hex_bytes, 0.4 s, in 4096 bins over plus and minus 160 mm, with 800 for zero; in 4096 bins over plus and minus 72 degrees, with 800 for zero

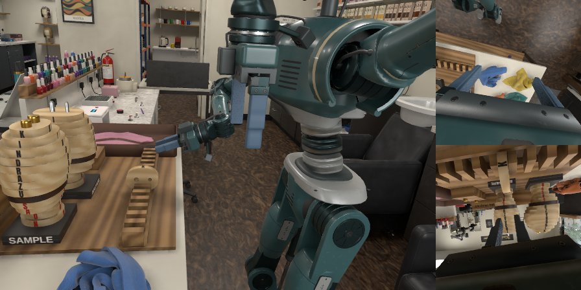R -160 348 927, -93 35 -9, 13 11 -98, 25. L 48 133 461, 0 100 0, 13 0 -99, 110. Base. Camera 1324, 2 34 94, 100 -6 0

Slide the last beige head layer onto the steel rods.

9E583282B7D97F0882C4F800800800800800800000800800800
